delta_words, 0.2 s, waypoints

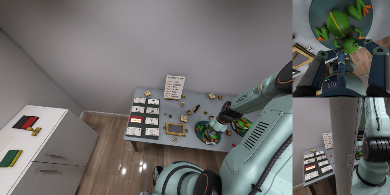R 444 692 220, -3 99 -16, 39 -14 -91, 29, tips 0 -5 146, 47 27 147, -6 4 146. Base. Camera 768, 0 79 61, 100 0 0

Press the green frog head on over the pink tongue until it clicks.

R right 1 down 4 near 1 tipnear 2 close 15t500507497i491494499m509494494 B500500500
